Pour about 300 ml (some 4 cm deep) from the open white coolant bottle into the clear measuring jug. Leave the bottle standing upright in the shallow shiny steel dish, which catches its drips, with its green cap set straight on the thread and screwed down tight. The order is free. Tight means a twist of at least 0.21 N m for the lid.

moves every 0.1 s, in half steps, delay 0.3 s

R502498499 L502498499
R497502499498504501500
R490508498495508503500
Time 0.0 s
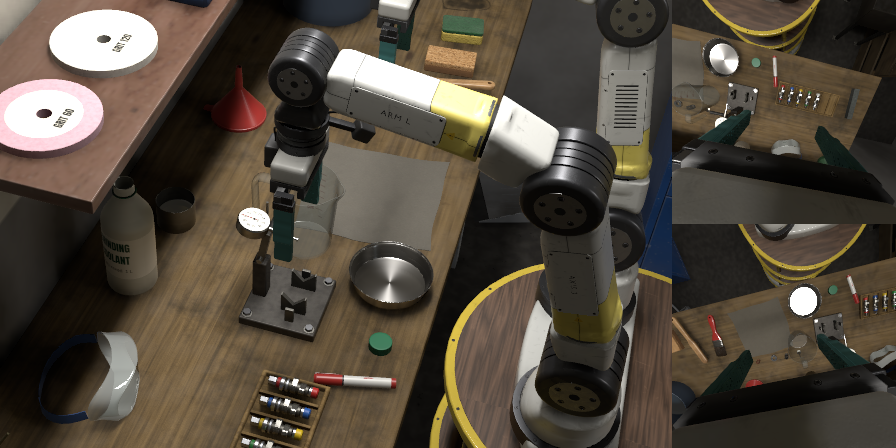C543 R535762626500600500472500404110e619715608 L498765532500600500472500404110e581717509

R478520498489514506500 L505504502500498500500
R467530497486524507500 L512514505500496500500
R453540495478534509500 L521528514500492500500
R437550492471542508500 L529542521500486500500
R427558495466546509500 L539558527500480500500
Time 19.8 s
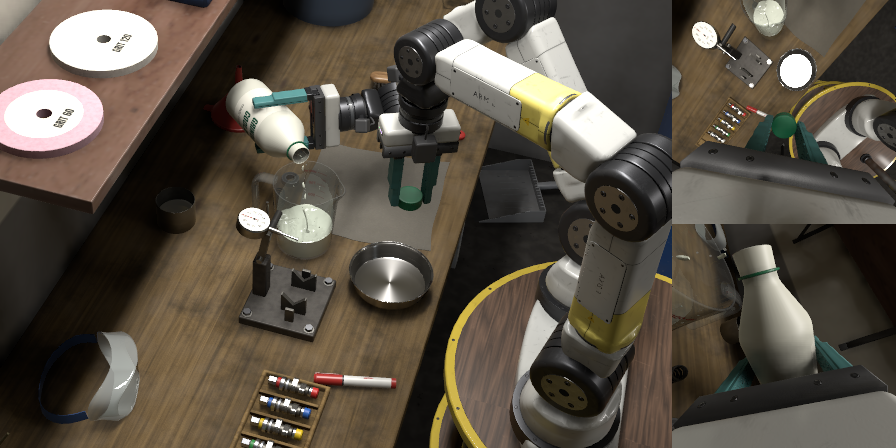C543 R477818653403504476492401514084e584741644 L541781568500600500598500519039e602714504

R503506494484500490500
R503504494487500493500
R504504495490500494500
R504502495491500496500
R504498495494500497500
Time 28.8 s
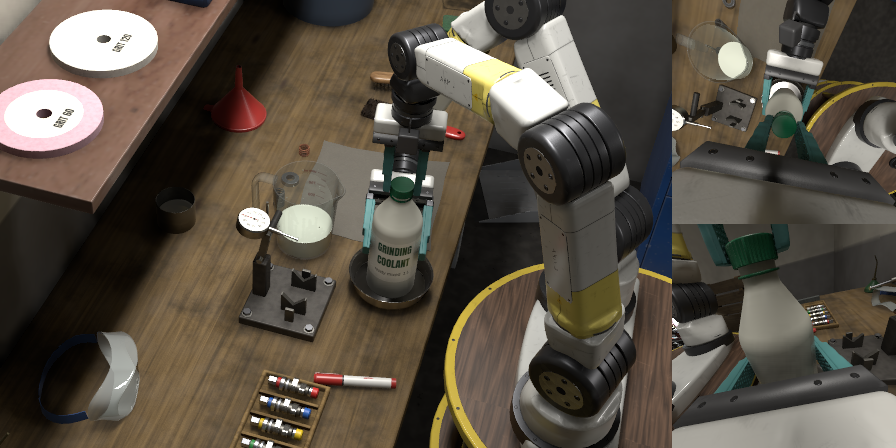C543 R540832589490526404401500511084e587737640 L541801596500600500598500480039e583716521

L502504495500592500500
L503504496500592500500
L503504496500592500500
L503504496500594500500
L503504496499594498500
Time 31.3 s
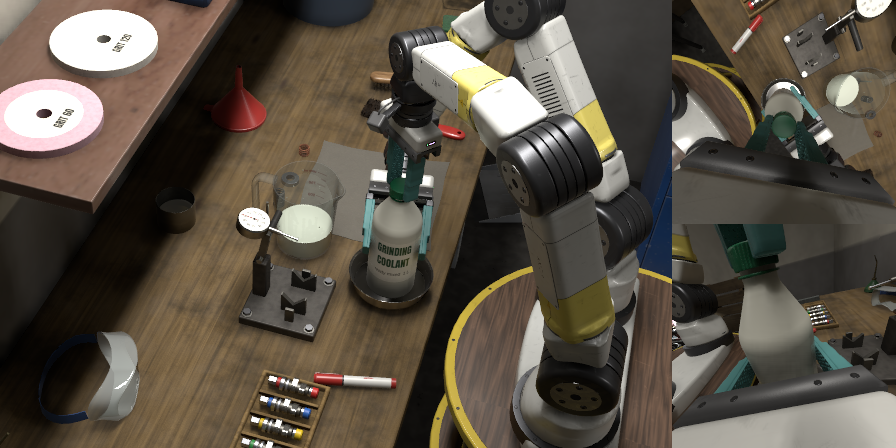C543 R540832589490526404401500511084e587737640 L541802596500600501452500588039e576718517

L500504496498536501500
L500504496498524501500
R502496499500500500500 L501498497500496500500
hold
hold
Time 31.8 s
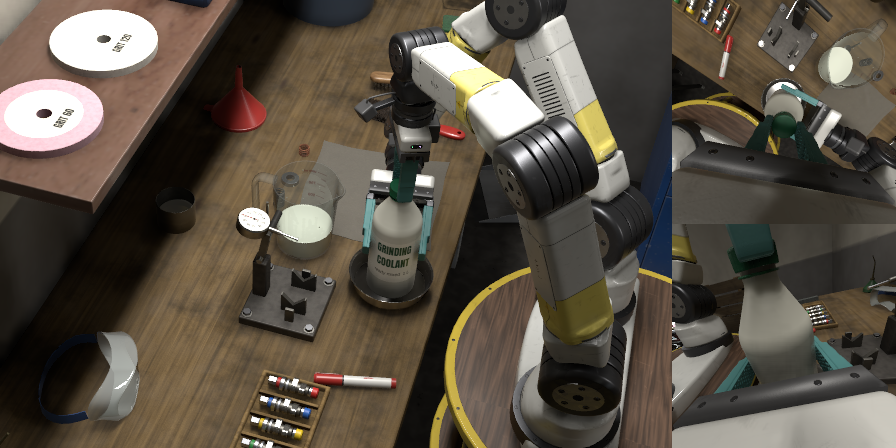C543 R540832589489526404401500512084e587737640 L541802596500600501490499599039e575718516

R501498497 L503500496
hold
hold
L501500497500502500500
L501500497500506500500
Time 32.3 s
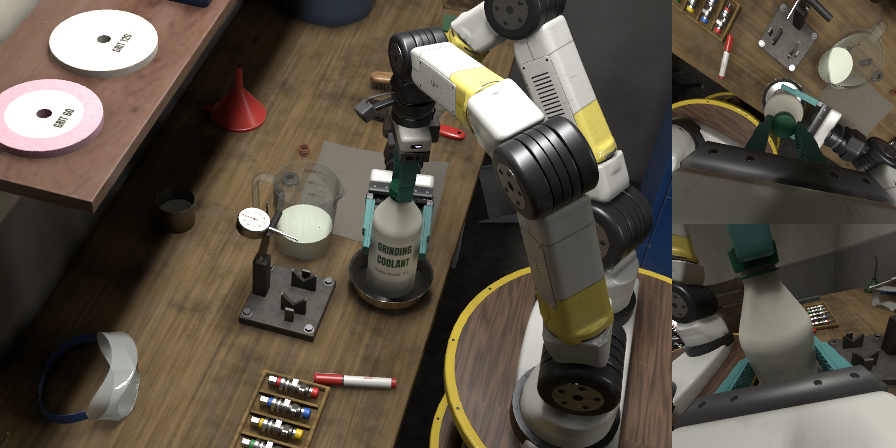C543 R540832589490526404401501511084e587737640 L541802596500600501487499599039e575718516

hold
hold
L504500498500508500500
L504502498501532502500
L503502496501556502500
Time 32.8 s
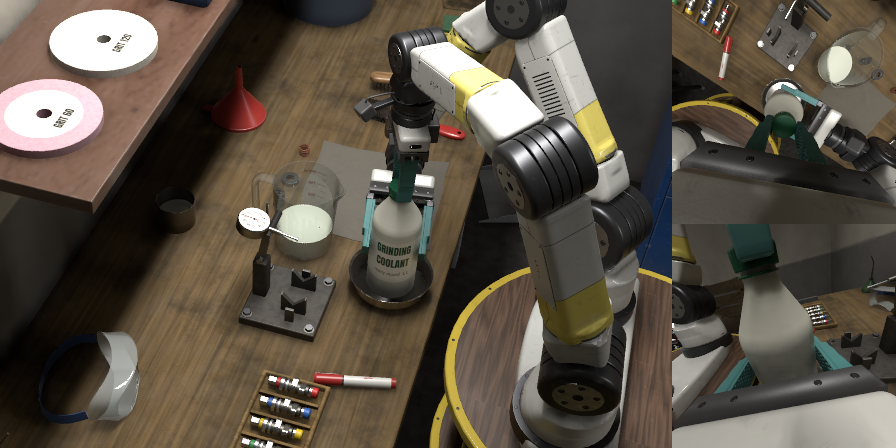C543 R540832589488526404401501513084e587737640 L541802596500600501489499599039e575718516

L503504496500562500500
R502496499500498500500 L502498499500476500500
hold
R499498498 L502500499500480500504
hold
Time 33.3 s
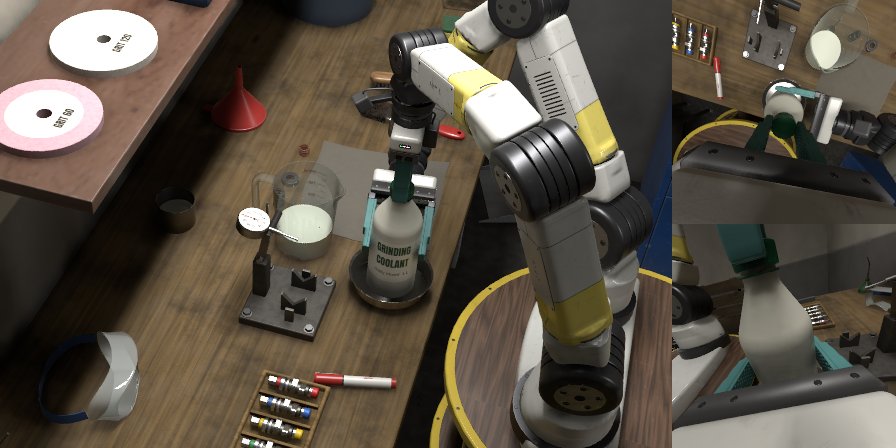C543 R540832589486526404401500515084e588736640 L541802596500600501517499599039e574719515

hold
R502498499502502499500 L504498498500504500500
L504498498500508500500
hold
L503500496500504500500
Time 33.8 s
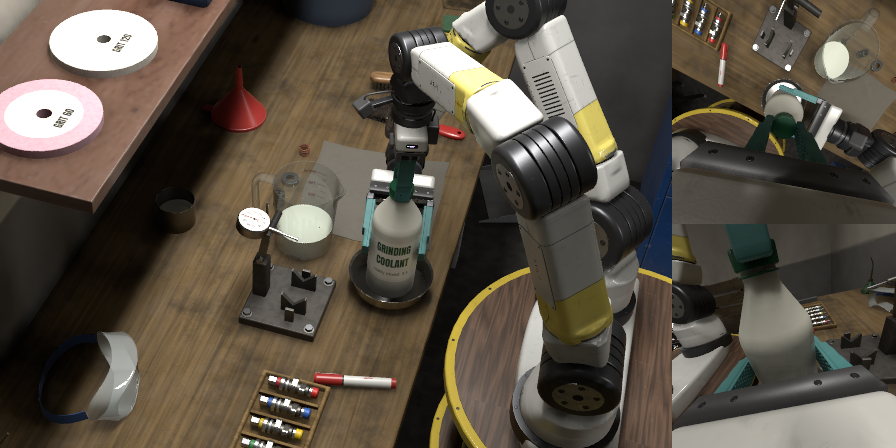C543 R540832589488526404401500513084e587737640 L541802596500600501499499600038e575718516

R501498497
hold
hold
hold
R502500499500498500526 L504500498500504500532
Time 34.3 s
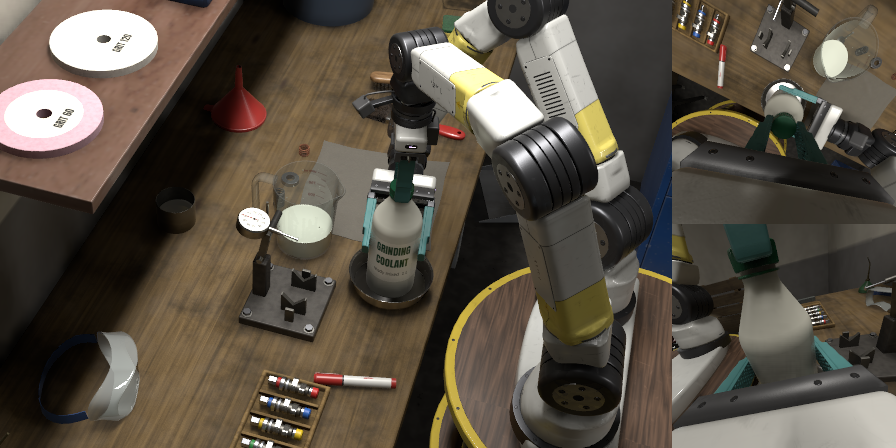C543 R540832589486526405401500514084e588736640 L541802596500600501501499600038e575718516

hold
hold
hold
hold
R503498496
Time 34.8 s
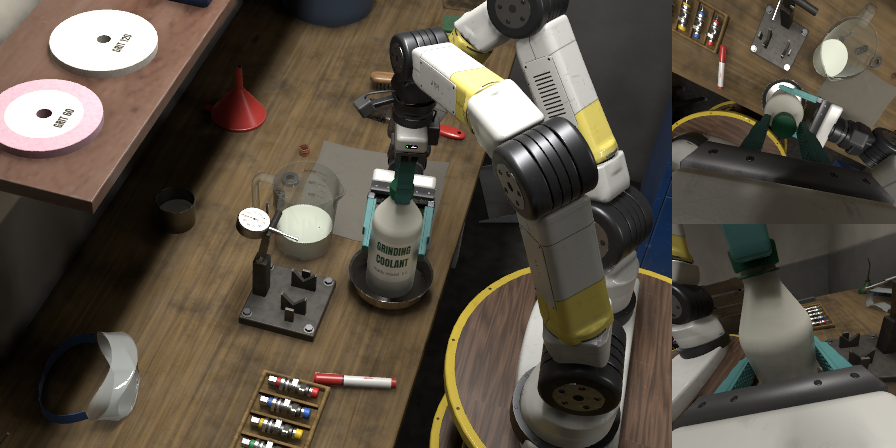C543 R540832589486526404401500514084e588736640 L541802596500600501503499600057e575718516

R503498501 L501494497
R504496507 L501486497
R506494520 L502470499
R507488535 L502454499
R509484547 L501438497
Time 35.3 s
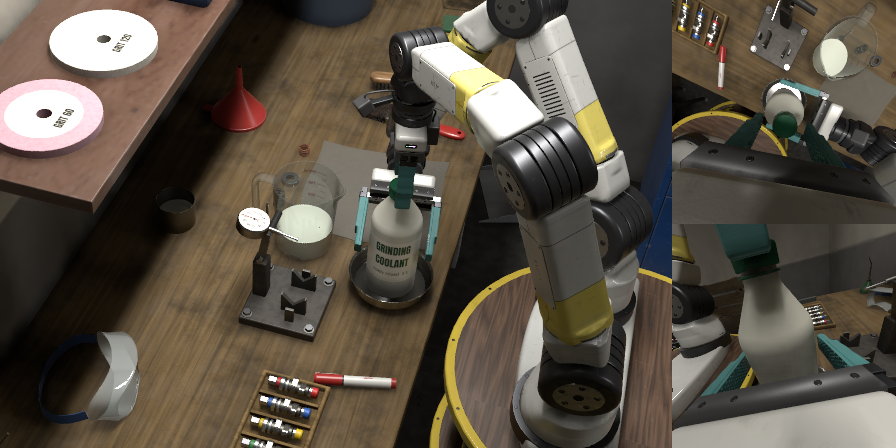C543 R540832590487526404401500514110e588736640 L541801596500600501503499600070e575718516

R510480558 L501426497
R509476565 L503420496
R511470569 L503422496
R511464564 L501436497
R511464555 L501456497
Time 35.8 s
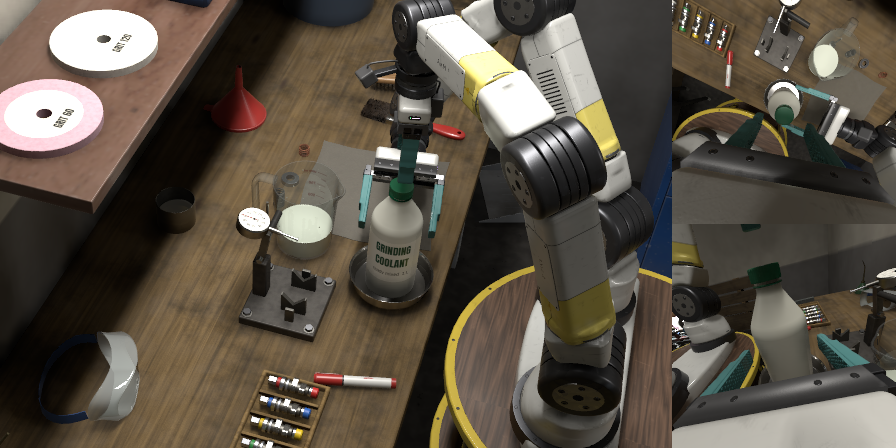C543 R542828602487526404401500514110e591736642 L541786596500600501503499600070e577717515

R508472541 L501476497
R505480527
R503488514 L503498496
R502494504
hold
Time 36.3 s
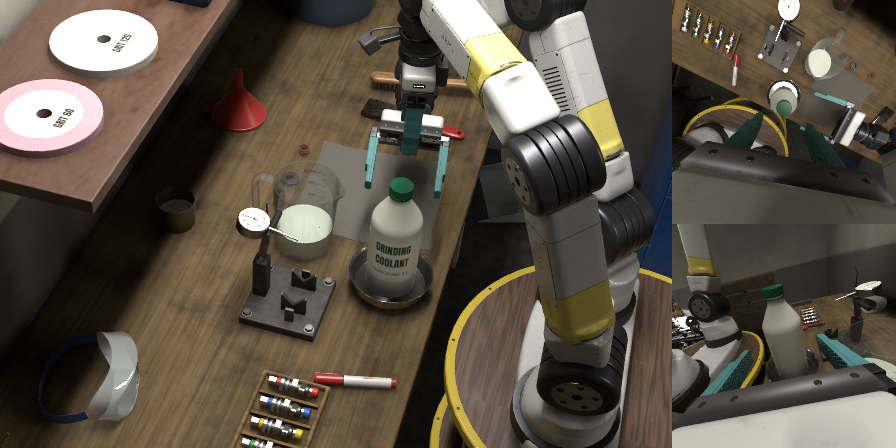C543 R544820618487526404401500514110e595735644 L541773596500600501503499600070e577717516

hold
hold
hold
R501500497
hold
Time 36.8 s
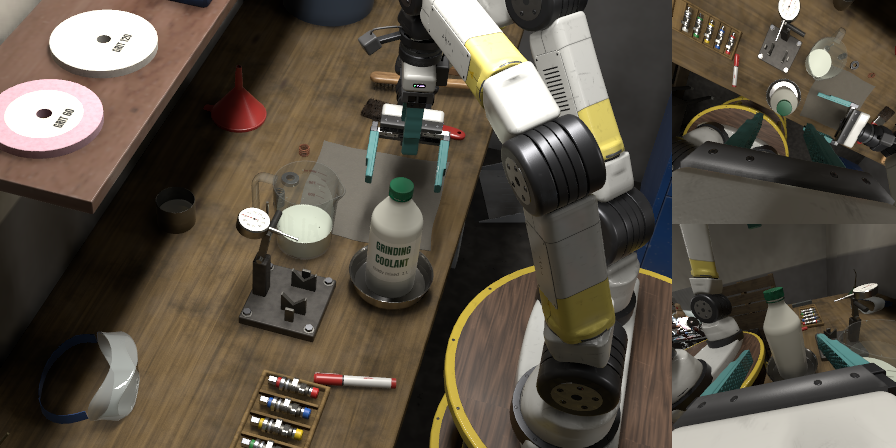C543 R544819619487526404401500514110e596735644 L541773596500600501503499600070e577717516

hold
hold
hold
hold
hold
